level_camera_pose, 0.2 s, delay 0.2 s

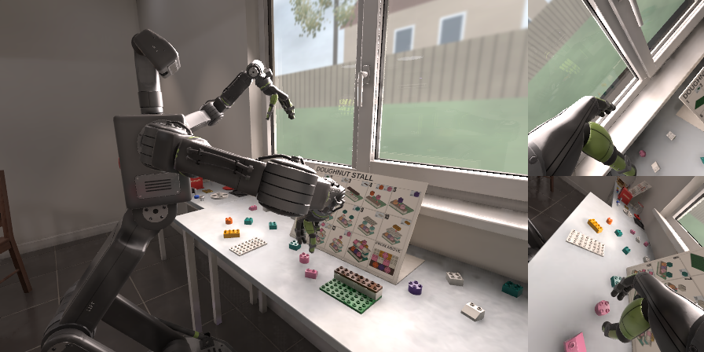R 122 409 797, 0 100 0, -32 0 95, 47, tips 15 14 124, 24 75 125, 6 77 125, -10 40 66, -21 39 59. L 71 18 1227, 0 100 0, -93 0 -36, 96, tips 15 12 123, 21 -106 124, 4 -106 125, -13 -107 122, -28 -104 102. Base. Camera 1234, -1 22 97, 100 3 0
R531602449500600500468500595047t500500500i500500500m500500500r500500500l500500500 L518504557500600500407500464096t500500500i500500500m500500500r500500500l500500500 B500500500

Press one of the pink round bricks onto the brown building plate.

R529607451500600500466500594042t500504500i500501500r500501500l500500501
